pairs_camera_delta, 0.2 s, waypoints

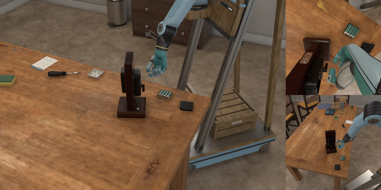R 28 -102 1578, -54 78 -33, 30 54 79, 7, tips 17 31 107, 18 62 108, 6 43 75, -10 40 66, -21 39 59. Camera 1069, -2 -79 -61

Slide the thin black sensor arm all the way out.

position x=-15 y=-8 z=-5 rotation rx=-10.9 ry=-6.3 rz=+0.3 grip=+1 thumb thumb_x=+0 thumb_y=+0 thumb_z=+0 index index_x=+0 index_y=+0 index_z=+0 middle middle_x=+0 middle_y=+0 middle_z=+0 ring ring_x=+0 ring_y=+0 ring_z=+1 little little_x=+0 little_y=+0 little_z=+0
